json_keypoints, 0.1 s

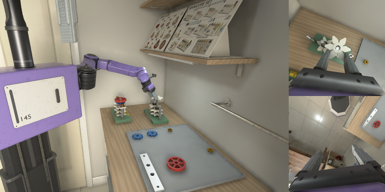R 508 -166 581, 0 0 -100, 0 100 0, 94. L 172 750 185, 23 45 -86, 89 -45 0, 46. Base. Camera 764 -285 572, -52 80 -30, 84 55 1
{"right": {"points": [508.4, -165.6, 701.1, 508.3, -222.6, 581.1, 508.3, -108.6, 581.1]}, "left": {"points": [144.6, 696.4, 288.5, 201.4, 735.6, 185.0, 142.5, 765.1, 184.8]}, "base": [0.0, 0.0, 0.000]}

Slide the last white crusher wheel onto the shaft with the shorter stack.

{"right": {"points": [508.2, -165.5, 701.2, 508.2, -222.6, 581.2, 508.1, -108.6, 581.2]}, "left": {"points": [144.7, 696.6, 285.8, 197.7, 738.6, 182.8, 147.7, 763.7, 182.4]}}
